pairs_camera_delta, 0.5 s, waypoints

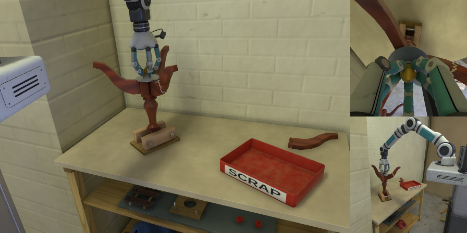R -109 -177 1114, 8 90 43, -19 43 -88, 26, tips 0 -21 147, 20 -6 148, 12 17 147, -13 18 147, -21 -7 148. Base. Camera 626, -8 -90 -42

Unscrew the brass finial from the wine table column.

position x=+0 y=+0 z=+0 rotation rx=-2.9 ry=-32.3 rz=-15.2 grip=-13 thumb thumb_x=+0 thumb_y=+31 thumb_z=-21 index index_x=-41 index_y=+13 index_z=-35 middle middle_x=-24 middle_y=-34 middle_z=-33 ring ring_x=+25 ring_y=-34 ring_z=-33 little little_x=+41 little_y=+14 little_z=-35 | base forward=+0 left=+0 turn_left=+0.0
